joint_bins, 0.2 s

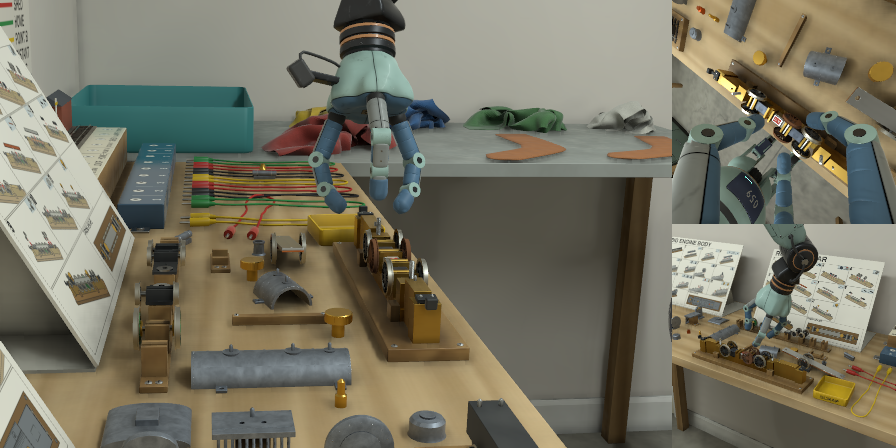R joints 3 20 112 32 52 51, 407 83 105, -10 42 -90, 21 -88 -43, 56, tips 0 -34 146, 32 19 147, -33 19 147. Torso joints 272. Base. Camera 340 1053 304, 10 -97 -23, -99 -11 3

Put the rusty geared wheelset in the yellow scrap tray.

122 125 141 133 118 126 102 128 128 128 128 128 128 128 128 128 128 128 128 128
